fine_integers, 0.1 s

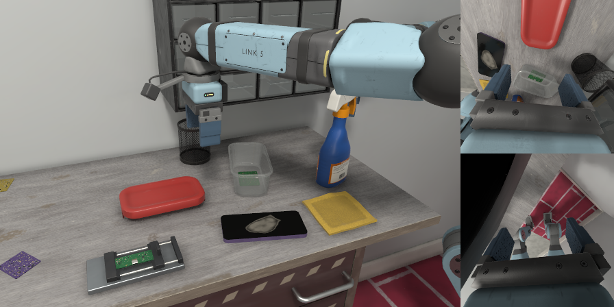R 583 -93 933, 0 0 -100, 0 -100 0, 94. L 825 260 960, 0 0 -100, 70 -71 0, 86. Camera 510 838 1243, 36 -81 -46, -91 -40 0
58259,-9267,93270,31416,6,0,9400,82533,26025,95972,-29072,-11882,-74,8600

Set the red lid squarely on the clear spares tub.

58259,-9266,91570,31415,4,0,9400,82531,26027,94172,-29074,-11881,-76,8600
